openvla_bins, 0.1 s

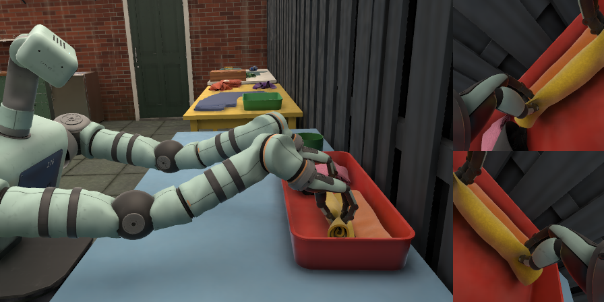R 233 140 754, 27 92 27, 96 -25 -12, 7, tips 12 30 104, 18 49 105, 3 50 105. L 246 87 917, 28 92 27, -96 25 12, 6, tips 13 -30 104, 18 -48 105, 3 -50 105. Base. Camera 425, -4 -96 -29

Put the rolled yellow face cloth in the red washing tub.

124 127 129 128 126 135 0 128 128 128 128 128 128 128 128 128 124 128 128 129 126 136 0 128 128 128 128 128 128 128 128 128 128 128 128
